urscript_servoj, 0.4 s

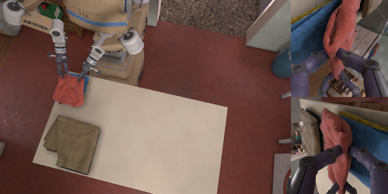R joints 114 9 -115 122 -72 -41 19, 481 -109 111, 76 11 -64, -64 -1 -76, 2, tips 0 -1 144, 0 18 145. L joints 110 11 -118 115 -34 -44 -11, 481 -5 111, 68 -46 -57, 64 1 77, 2, tips 0 1 144, 0 -18 145. Torso joints 432. Base. Camera 811 497 1263, -27 -6 -96, -24 97 0
servoj([1.9964, 0.1655, -2.0040, 2.1229, -1.2650, -0.7193, 0.3402]) # right
rq_move(250) # right
set_thumb([0.000, -0.001, 0.144]) # right
set_index([0.000, 0.018, 0.145]) # right
servoj([1.9264, 0.1972, -2.0616, 2.0012, -0.5929, -0.7638, -0.1978]) # left
rq_move(250) # left
set_thumb([0.000, 0.001, 0.144]) # left
set_index([0.000, -0.018, 0.145]) # left
set_torso([0.432])
set_base([0.000, 0.000, 0.0000])

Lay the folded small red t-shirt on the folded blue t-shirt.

servoj([2.0004, 0.0539, -2.1236, 2.1806, -1.2850, -0.8096, 0.5419]) # right
rq_move(255) # right
set_thumb([0.000, 0.024, 0.126]) # right
set_index([0.000, -0.021, 0.122]) # right
servoj([1.8819, 0.1617, -2.1088, 2.0476, -0.5675, -0.8922, -0.1892]) # left
rq_move(255) # left
set_thumb([0.000, -0.024, 0.127]) # left
set_index([0.000, 0.021, 0.123]) # left
set_base([0.000, 0.000, -0.0007])
